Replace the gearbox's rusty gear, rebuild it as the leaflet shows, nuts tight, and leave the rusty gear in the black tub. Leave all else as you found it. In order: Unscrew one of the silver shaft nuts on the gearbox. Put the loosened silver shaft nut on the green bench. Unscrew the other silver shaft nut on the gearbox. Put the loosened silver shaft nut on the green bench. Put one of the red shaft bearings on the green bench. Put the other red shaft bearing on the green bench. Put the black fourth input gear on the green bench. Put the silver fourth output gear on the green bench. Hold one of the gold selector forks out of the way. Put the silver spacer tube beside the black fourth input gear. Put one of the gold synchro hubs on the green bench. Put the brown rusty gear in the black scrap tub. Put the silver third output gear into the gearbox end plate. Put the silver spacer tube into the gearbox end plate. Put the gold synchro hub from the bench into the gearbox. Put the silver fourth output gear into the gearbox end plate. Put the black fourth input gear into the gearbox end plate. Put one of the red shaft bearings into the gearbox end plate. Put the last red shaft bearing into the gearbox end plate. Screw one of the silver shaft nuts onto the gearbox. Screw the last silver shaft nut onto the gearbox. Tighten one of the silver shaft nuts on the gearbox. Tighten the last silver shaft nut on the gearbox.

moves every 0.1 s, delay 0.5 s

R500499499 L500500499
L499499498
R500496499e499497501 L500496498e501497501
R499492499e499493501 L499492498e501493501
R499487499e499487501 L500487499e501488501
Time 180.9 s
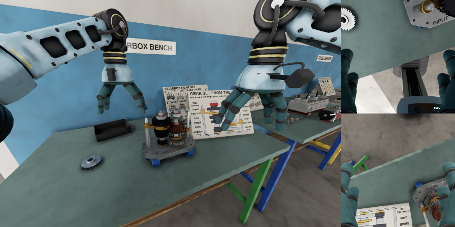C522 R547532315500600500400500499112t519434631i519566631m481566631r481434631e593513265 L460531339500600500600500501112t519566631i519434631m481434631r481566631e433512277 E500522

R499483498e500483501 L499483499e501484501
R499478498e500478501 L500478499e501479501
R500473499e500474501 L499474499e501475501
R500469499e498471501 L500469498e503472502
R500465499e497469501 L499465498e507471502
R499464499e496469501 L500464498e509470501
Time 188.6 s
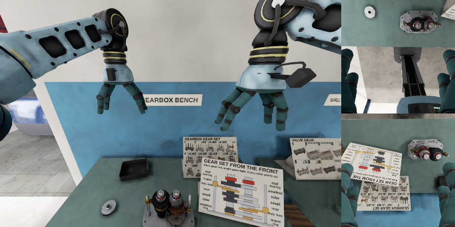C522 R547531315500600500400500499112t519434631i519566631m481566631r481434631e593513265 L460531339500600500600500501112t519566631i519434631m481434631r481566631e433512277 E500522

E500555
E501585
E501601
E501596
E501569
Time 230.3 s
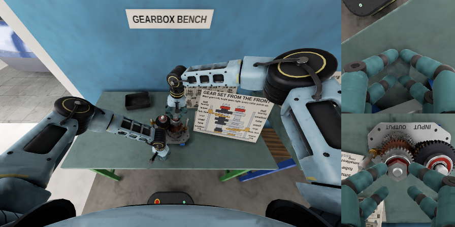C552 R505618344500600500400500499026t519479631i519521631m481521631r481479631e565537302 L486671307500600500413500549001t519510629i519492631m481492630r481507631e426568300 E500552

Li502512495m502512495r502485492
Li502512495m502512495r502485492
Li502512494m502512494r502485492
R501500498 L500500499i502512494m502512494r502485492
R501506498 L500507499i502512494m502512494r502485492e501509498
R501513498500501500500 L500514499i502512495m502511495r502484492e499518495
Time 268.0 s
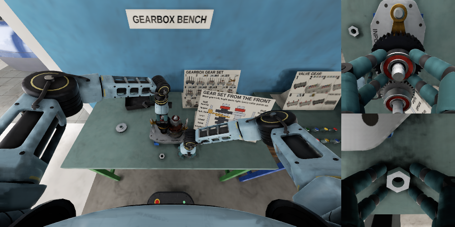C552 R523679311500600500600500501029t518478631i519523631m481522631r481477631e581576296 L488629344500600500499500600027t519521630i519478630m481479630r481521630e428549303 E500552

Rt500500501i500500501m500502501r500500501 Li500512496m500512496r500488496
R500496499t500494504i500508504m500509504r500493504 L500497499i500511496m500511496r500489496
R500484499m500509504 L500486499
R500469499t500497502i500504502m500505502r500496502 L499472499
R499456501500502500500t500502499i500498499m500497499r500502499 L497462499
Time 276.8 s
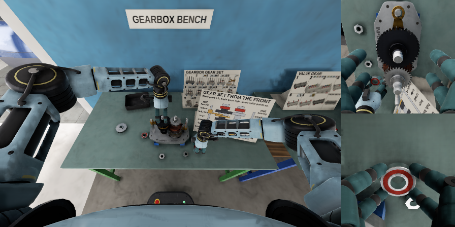C552 R540671319500600500501500400027t519479630i519522630m481520630r481479630e596572289 L488618343500600500499500600082t519549631i519451631m481451631r481549631e426544302 E500552

R500519499i501475489m501475489r501526488 L499539499
R500516499 L499536498
R500512499 L499529498
R499507499 L500518498
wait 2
Rt500511496i501480492m501481492r501520492 Lt500493501i500505500m500505500r500495500
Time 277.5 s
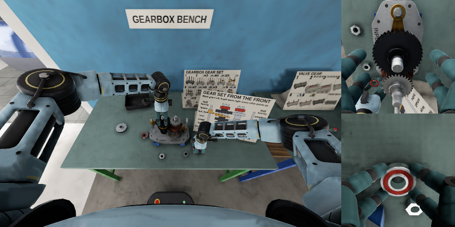C552 R540675319500600500501500400025t519480629i519521630m481520630r481480630e594574290 L488626344500600500499500600082t519549631i519451631m481451631r481549631e427548302 E500552

Rt500504499i500493498m500493498r500507498 L499500499t500487501i500511500m500511500r500489500
Rt500499500i500501500m500501500r500499500 Lt500488500i500511500m500511500
Rt500497500i500503500m500503500r500497500 Lt500501500i500510500m500510500r500490500
Rt499495500i500505500m500505500r500495500 Lt500494499i500510500m500509500r500492500
Rt499491501i500508501m500509501r500491501 Lt500485499i500523498m500522498r500480498
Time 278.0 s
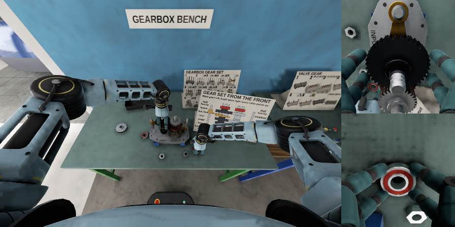C552 R540679319500600500501500400025t519480629i519521630m481520630r481480630e592576290 L488634343500600500499500600082t519549631i519451631m481451631r481549631e428552303 E500552

Rt499491502i500509501m500510501r500490501 Lt500477496i500532494m500531494r500469494
Rt500495501i500505501m500511501r500489501
Ri500503501m500509501r500491501 Lm500531494
Lt500480497i500532494
Rm500504500
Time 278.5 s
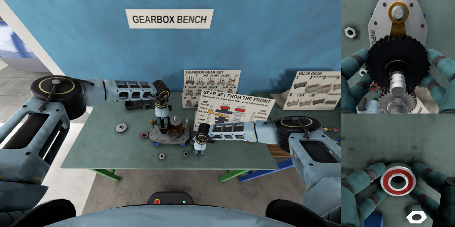C552 R540679319500600500501500400032t519476629i519525630m481523630r481477630e592576290 L488634343500600500499500600069t519543631i519457631m481458631r481542632e428552303 E500552

Rm500502500
Rm500501500r500499500
Rm500496500
Rr500500501
Rm500496500r500501500 L499497499
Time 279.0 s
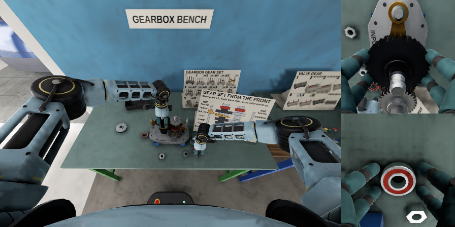C552 R540678319500600500501500400046t519469631i519531631m481535631r481466631e593576290 L488634343500600500499500600066t519540631i519458632m481459631r481540631e428552303 E500552

Rm500497500 L499485499
R500498499r500502500 L499471499
R500487498 L499456498
R500472498i500499499r500502500 L498449497
R500453498i500499500r500502500 L493453494e490474496
R500440499 L484462489
R499433499 L468475480
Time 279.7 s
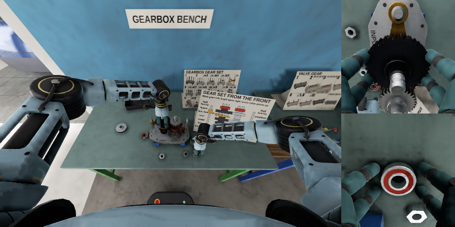C552 R540678319500600500501500400047t519469631i519532631m481532631r481466631e593576290 L488633343500600500499500600066t519540631i519458632m481459631r481540631e428552302 E500552

R498430499e517466496 L454488471
R495429501e512466498 L443505465
R491429504t500494501i500506500m500506500r500494500 L439519462
R484431509t500492501i500508500m500508500r500492500 L440532462
R478435515t500493500 L445542464
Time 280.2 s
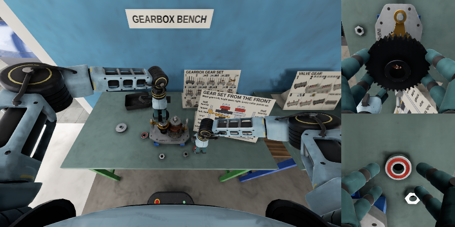C552 R540667319500600500501500400046t519469631i519531631m481531631r481468631e597570289 L486618342500600500499500600066t519540631i519458632m481459631r481540631e424543301 E500552

R469441521 L453552468499500500500
R462448526 L461559474
R456456530 L471566480
R451464533 L480571486e501531501
R447474536 L489574491e511533508
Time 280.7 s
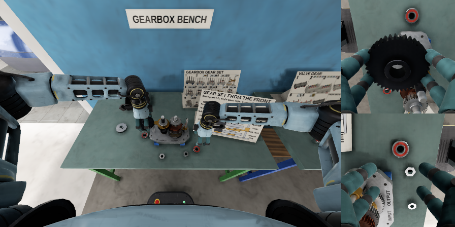C552 R539641320500600501501501400054t519465631i519535631m481535631r481465631e602558288 L467620331500600501499499600066t519540631i519458632m481459631r481540631e404542292 E500552

R446483537 L495574495e520535513
R452492533 L498566496
R461498526501500501500 L500554497
R475500516 L501534498
R487501507 L502517498
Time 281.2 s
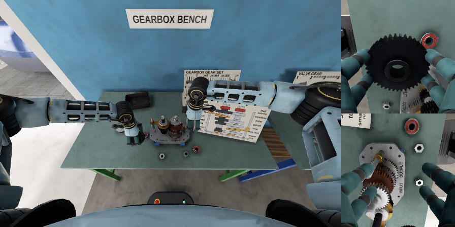C552 R523620332501600499501499400061t519461631i519539631m481539631r481461631e591551296 L452647321500600500499500600066t519540631i519458632m481459631r481540631e395552286 E500552

R496500502 L502505499
hold
hold
hold
hold
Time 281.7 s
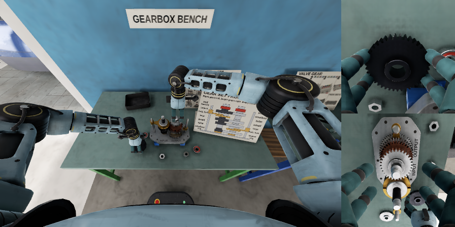C552 R507618343500600499501499400061t519461631i519539631m481539631r481461631e572551303 L451670320500600499499501600066t519540631i519458632m481459631r481540631e402563289 E500552

hold
R502500498
R503500498 L502497499
hold
Li501532494m501531494r501471495
Li501532494m501531494r501471495
Li501532494m501531494r501471495
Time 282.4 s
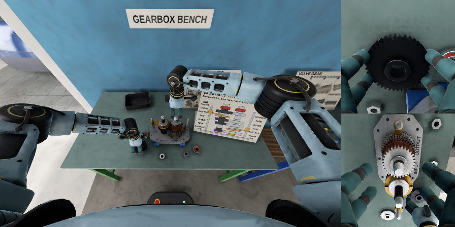C552 R506618343500600500501500400061t519461631i519539631m481539631r481461631e570551303 L451671320500600500499500600066t519540631i519458632m481459631r481540631e402565290 E500552

Li501532494m501531494r501471495
Li501532494m501531494r501471495
R501505498 L501503498t499481498i501530494m501529494r501473495
R501516498 L501513498t499482498i501529495m501528495r501474495e504515499
R501528498 L501520498i502528495m502527495r502474495e505520498
R501536498 L501520499t499483498i502528495m502527495r502475496
R501537499 L501516500t500491500i501514499m501514499r501487499
R501533499 Lt501500500i500501500m500501500r500499500
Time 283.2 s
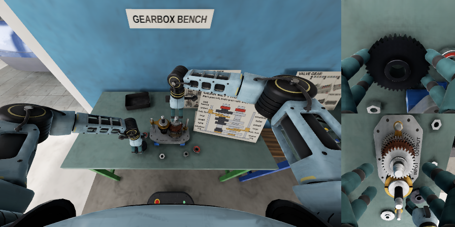C552 R506618343500600500501500400061t519461631i519539631m481539631r481461631e571551303 L451671320500600500499500600066t519540631i519458632m481459631r481540631e402565290 E500552

R501524498 Lt500502500i500498500m500498500r500502500
Lt500504500i500496500m500496500r500504500
Lt499508500i500493500m500493500r500508500
Lt499508500i500492500m500492500r500508500
Rt500512500i500488500m500488500r500512500 Lt499505500i500497500m500496500r500505500
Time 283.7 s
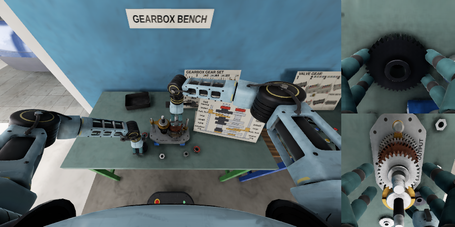C552 R506629343500600499501499400061t519461631i519539631m481539631r481461631e569556303 L451678320500600500499500600067t519541631i519458631m481458631r481540632e404570289 E500552

Lt500501500
Rt500511500i500489500m500488500r500512500
Rt500503500i500494499m500494499r500505499
Rt500509498i500484496m500484496r500515496
Rt500516495i500474492m500474492r500525492
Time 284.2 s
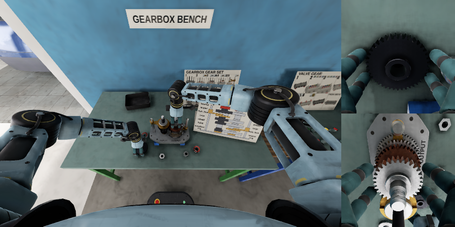C552 R506634344500600500501500400061t519461631i519539631m481539631r481461631e568559303 L451678321500600500499500600081t519548631i519451632m481452632r481547632e404571290 E500552

Rt500517495i500474492m500474492
hold
R501499499t499515496
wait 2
R501486499
R501473499
R501459499
R501452499
R505454498e507476499 L500499498e502501501
R512460497 L500497498
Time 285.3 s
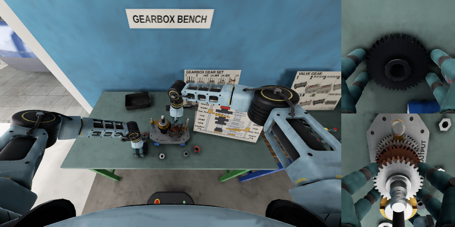C552 R506634343500600500501500400044t519470630i519531631m481531631r481470631e568559303 L451678321500600500499500600083t519549631i519451631m481451632r481549632e404571290 E500552

R527473495 L500484498
R544484493 L501467499
R559493490 L501448499
R568499489 L502436499
R568508488 L502428498
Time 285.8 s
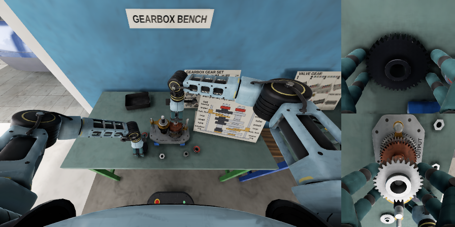C552 R506621343500600500501500400044t519470630i519531631m481531631r481470631e571553303 L451678321500600500499500600083t519549631i519451631m481451632r481549632e404571290 E500552

R563520489 L502424499i500499500m500499500r500501500
R548536491 L505423502t500495500i500507500m500507500r500494500e487464493
R534551494 L509425506t500499500i500501499m500501499r500499499
R519562496 L517428512t500493500i500510500m500509500r500491500
R510568498e494527502 L525433518t500501500i500498500m500498500r500502500
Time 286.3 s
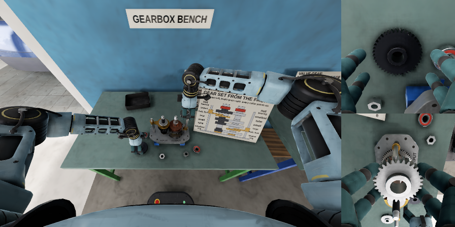C552 R522615341500600500501500400044t519470630i519531631m481531631r481470631e585549299 L451666321500600501499499600083t519549631i519451631m481451632r481549632e399564288 E500552

R504571498e487529505 L535440525i500498500m500498500r500502500
R501572497e483530506 L543449531
R500572497 L551462536
R500571498 L555474539
R500562498 L552486536
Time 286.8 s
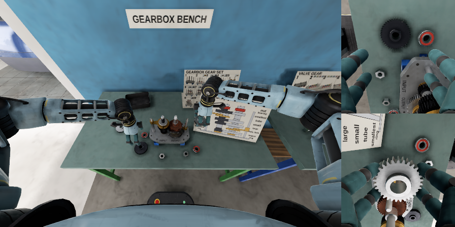C552 R539626339499600500501500400044t519470630i519531631m481531631r481470631e597554293 L452640322500600501499499600077t519547631i519454631m481454631r481546631e393551285 E500552

R500550498 L544495530
R499532498 L529499519
hold
hold
hold
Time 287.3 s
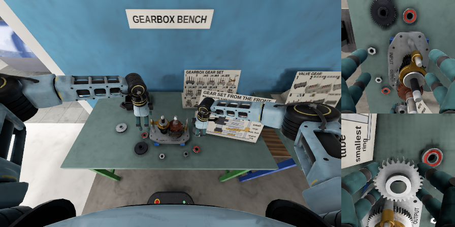C552 R541657339500600499501499400044t519471630i519531631m481531631r481470631e591567294 L469619335500600499499501600079t519547631i519453631m481452631r481547631e407544294 E500552

hold
hold
hold
hold
R499498499
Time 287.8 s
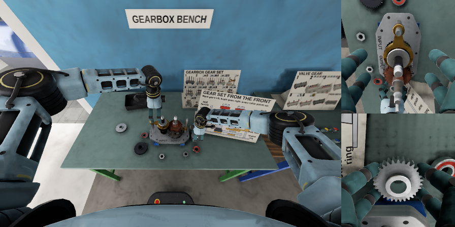C552 R541671338500600499501499400044t519471630i519531631m481531631r481470631e587574294 L480618343500600499499501600079t519548631i519452631m481452631r481547631e419545300 E500552

R498498499 L498500499
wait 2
Ri501475492m501475492r501524493
hold
L500499498
Ri501475492m501475492r501524492
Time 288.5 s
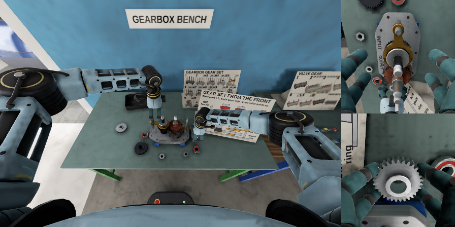C552 R540671339500600500501500400044t519471630i519531631m481531631r481470631e587574294 L480618343500600500499500600079t519548631i519452631m481452631r481547631e419546300 E500552

R500504499t499513497i501477493m501476493r501523493 L500507498
R500514499i501478493m501477493r501522494 L500521498
R500521499t499512497i501478493m501478493r501521494 L499537498
R499521498i501479494m501479494r501520494 L499548499
R499516499t499506499i501489498m501489498r501511498 L499550499
Rt500501500i500500501m500500501r500501500 L499544498500502500500
Rt500498500i500502500m500502500r500498500 L500532498t500488500i500512500m500512500r500489500
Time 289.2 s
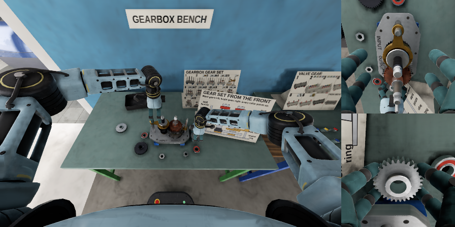C552 R540671339500600500501500400044t519471630i519530631m481531631r481470631e586574294 L480618343500600500499500600079t519548631i519452631m481452631r481547631e419546300 E500552

Rt500496500i500504500m500504500r500496500
Rt500492500i500507499m500507499r500493500 L499508498501500500500t500488500i500512500m500512500r500489500
Rt499492501i500508500m500507500r500492500 L499502499501499500500t500488500i500512500m500512500r500489500
Ri500505500m500505500r500495500 L499501499501498500500t500488500i500512500m500499500r500501500
Rt499498500i500502500m500502500r500498500 L500500499t500488500i500512500
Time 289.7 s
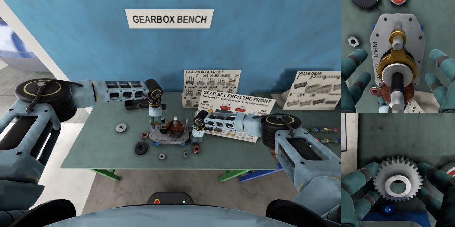C552 R540678339500600499501499400045t519470630i519531631m481531631r481469631e583578294 L480633343500600499499501600079t519548631i519452631m481452631r481547631e421554301 E500552

Lt500489500i500512500
Lt500499499i500502499m500505499r500495499
Lt500498499i500506498m500513499r500487499
Lt500495497i500512495m500521497r500480497
Lt500490496i500516494m500524496r500477496
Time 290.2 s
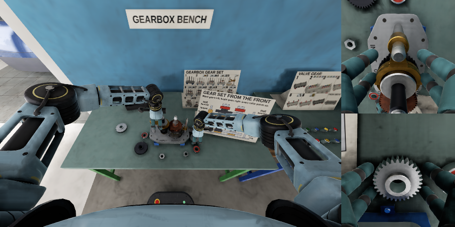C552 R540678339500600500501500400062t519461631i519539631m481539631r481461631e583578294 L480639343500600500500500600045t519529631i519469631m481461631r481540631e422556301 E500552

Lt500492497m500524496r500477496
L500493499i500508497
L500481499t500499500i500504499m500520497r500480497
R500493499 L500468499
R500479498 L500457499t500498499i500506497m500522496r500478496
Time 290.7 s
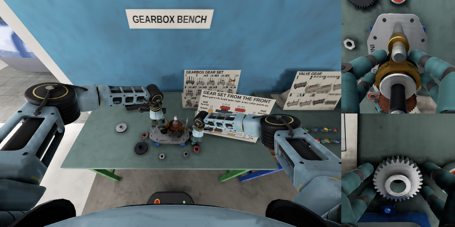C552 R540679339500600500501500400062t519461631i519539631m481539631r481461631e583578294 L480639343500600500499500600025t519521630i519480630m481462631r481538631e422556301 E500552

R500462498 L500451499t500497499i500508497m500523496r500477496
R501446499 L500449498e496474498
R500435499 L495453495i500507497
R500429499e520464500 L485461490
R498427499e518462499 L472470483
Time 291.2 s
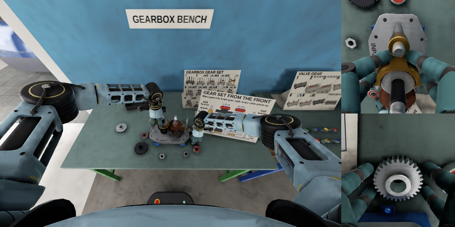C552 R540678339500600500501500400062t519461631i519539631m481539631r481461631e583578294 L480637343500600500499500600016t519516628i519485628m481463631r481538631e421554301 E500552

R495426499 L456476475
R491427500t500505500i500495500m500495500r500505500 L445480469
R485427501 L439482465
R476431502t500505500i500495500m500495500r500505500 L437483463i500506498
R465437504t500505500i500495500m500495500r500505500 L437483463
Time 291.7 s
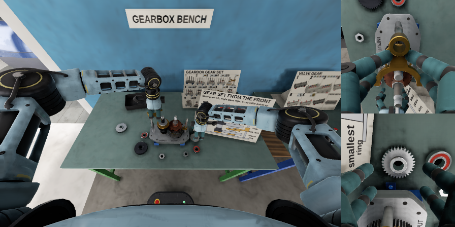C552 R540662339500600501501501400062t519461631i519539631m481539631r481461631e591568294 L479619343500600501499499600015t519516628i519486628m481463631r481538631e417545299 E500552

R454448506t500502500 L437483463
R443463508t500507499i500490498m500490498r500510498 L436483463
R440478509t500502500i500497500m500497500r500503500 L440485465
R445490508t500508499i500489498m500489498r500511498 L448487469
R457497505t500498501i500503501m500503501r500497501 L462490476
